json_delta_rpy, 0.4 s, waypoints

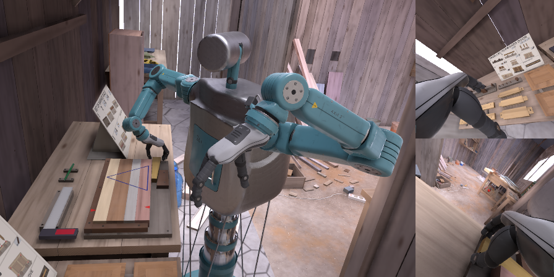R 113 -430 39, -11 -10 -99, -90 43 5, 48, tips 15 15 125, 21 78 126, 4 79 125. L 387 435 445, 0 0 -100, -100 0 0, 96, tips 15 12 123, 21 -106 124, 4 -106 125. Base. Camera 726 848 788, -53 -74 -41, -83 54 9

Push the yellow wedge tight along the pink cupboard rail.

{"right": {"position": {"x": -22.7, "y": 7.3, "z": 0.4}, "rotation": {"roll": -0.1, "pitch": 0.2, "yaw": 0.3}, "thumb": {"thumb_x": 0.0, "thumb_y": -0.5, "thumb_z": 0.0}, "index": {"index_x": 0.9, "index_y": 0.3, "index_z": 0.0}, "middle": {"middle_x": 0.0, "middle_y": -0.3, "middle_z": 0.0}}, "left": {"position": {"x": -0.1, "y": 0.1, "z": 0.0}, "rotation": {"roll": 0.1, "pitch": -0.1, "yaw": 0.0}}, "base": {"forward": 0.0, "left": -0.1, "turn_left": 0.0}}
